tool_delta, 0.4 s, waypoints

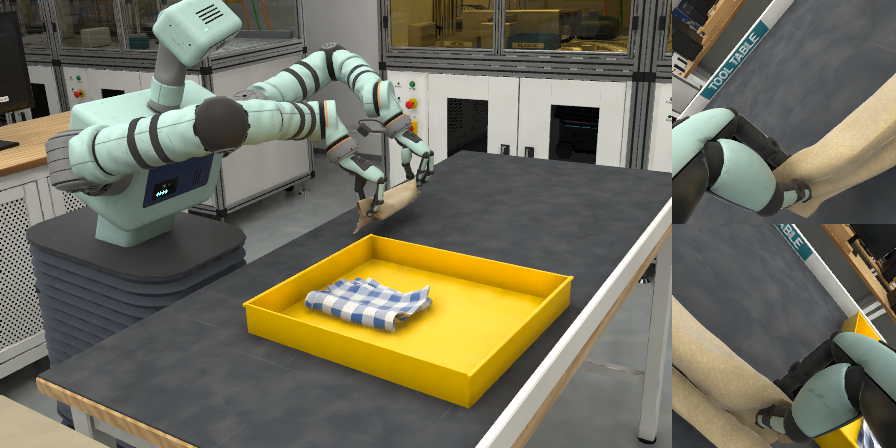R 48 475 1390, 0 100 0, 85 0 -53, 0, tips 13 25 105, 18 37 104, 3 37 105. L 157 474 1563, 0 100 0, -85 0 53, 1, tips 13 -26 105, 18 -39 104, 5 -40 105. Base. Camera 1289, -2 34 94, 100 5 0

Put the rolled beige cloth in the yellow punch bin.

R499501492500500500499t503532486i496483490m502491494 L500500492500500500499t503468485i497519489m499509495 B500500500
